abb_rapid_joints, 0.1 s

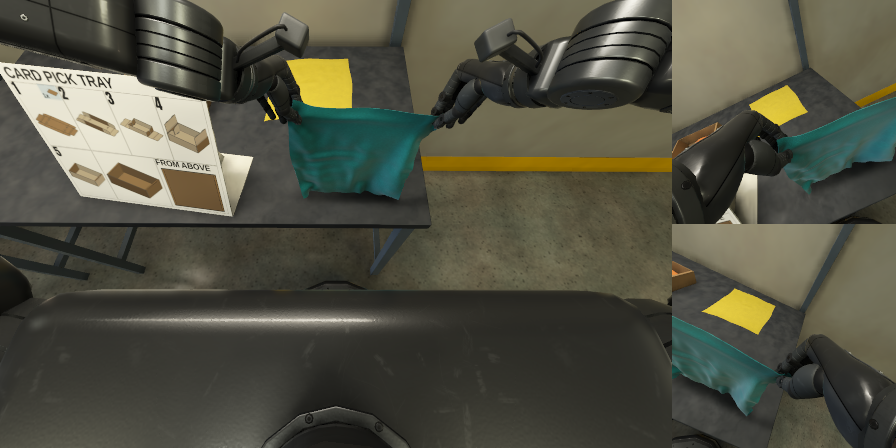R joints 129 65 -125 135 66 -53 85, 401 -184 245, 3 30 -95, 100 -1 3, 0, tips 13 43 124, 23 50 126, 3 49 127, -13 46 122, -28 49 109. L joints 133 37 -127 133 62 -50 112, 402 71 249, 3 -29 -96, -100 1 -3, 0, tips 17 -45 123, 21 -56 125, 4 -54 124, -13 -51 121, -28 -52 109. Torso joints 327. Base. Head 0 66. Camera 59 -1 574, 39 0 -92, 0 -100 0
T_ROB_R: MoveAbsJ [129.3,65.5,-124.6,135.1,65.8,-52.9,84.9], vmax, fine, tool0;
T_ROB_R: g_MoveTo 0.0;
T_ROB_R: Set_thumb [12.8,43.3,123.7];
T_ROB_R: Set_index [22.5,50.3,125.7];
T_ROB_R: Set_middle [3.0,48.7,126.7];
T_ROB_R: Set_ring [-12.8,46.5,121.6];
T_ROB_R: Set_little [-27.9,48.7,108.7];
T_ROB_L: MoveAbsJ [132.8,37.5,-126.9,132.5,61.6,-49.6,112.3], vmax, fine, tool0;
T_ROB_L: g_MoveTo 0.0;
T_ROB_L: Set_thumb [16.6,-45.0,122.5];
T_ROB_L: Set_index [21.4,-56.4,125.2];
T_ROB_L: Set_middle [4.5,-54.3,124.4];
T_ROB_L: Set_ring [-12.7,-51.1,121.4];
T_ROB_L: Set_little [-27.6,-52.4,109.3];
Set_torso [326.6];
Set_base [0.0,0.0,0.0];
Set_head [0.0,66.0];

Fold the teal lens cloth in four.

T_ROB_R: MoveAbsJ [125.8,64.1,-124.1,131.9,64.0,-51.0,84.3], vmax, fine, tool0;
T_ROB_R: Set_thumb [16.3,59.7,117.0];
T_ROB_R: Set_index [19.9,36.4,119.6];
T_ROB_R: Set_middle [4.2,40.8,122.2];
T_ROB_R: Set_ring [-12.8,47.2,121.6];
T_ROB_R: Set_little [-27.9,49.2,109.2];
T_ROB_L: MoveAbsJ [128.6,37.6,-125.8,129.5,59.7,-49.8,110.7], vmax, fine, tool0;
T_ROB_L: Set_thumb [16.2,-53.1,119.4];
T_ROB_L: Set_index [20.6,-48.5,122.2];
T_ROB_L: Set_middle [4.6,-51.8,123.4];
T_ROB_L: Set_little [-27.5,-52.4,109.3];
Set_base [0.0,-0.1,0.0];
